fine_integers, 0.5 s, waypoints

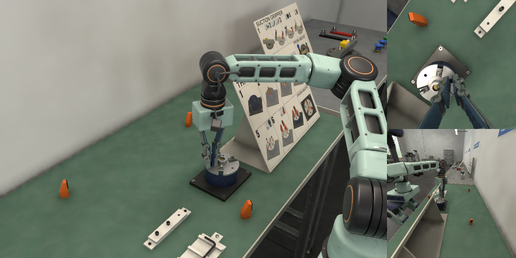R 465 -74 935, 0 0 -100, 55 83 0, 8. Base. Camera -5 614 1573, 51 -67 -54, -79 -61 0
46488,-7378,93503,-9038,-30071,-10,811,0,0,0

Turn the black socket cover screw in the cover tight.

46432,-7451,93496,-23916,-20337,-110,0,8,-8,0
